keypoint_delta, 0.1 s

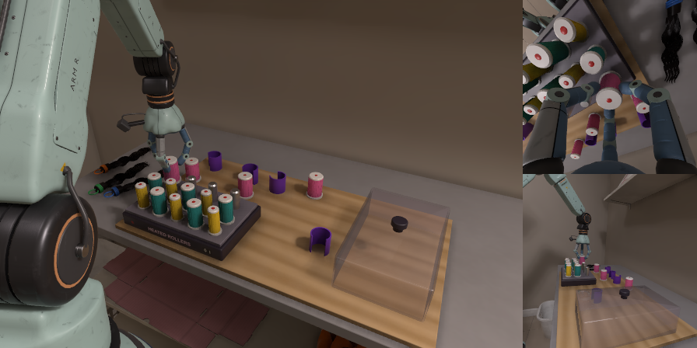R -225 448 806, 0 100 0, 5 0 100, 32, tips 0 -25 146, 21 11 146, -21 12 146. Base. Camera 578, 0 51 86, 100 0 0

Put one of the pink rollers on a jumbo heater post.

R500517501500501515499501486t500504499i496497498m504497498
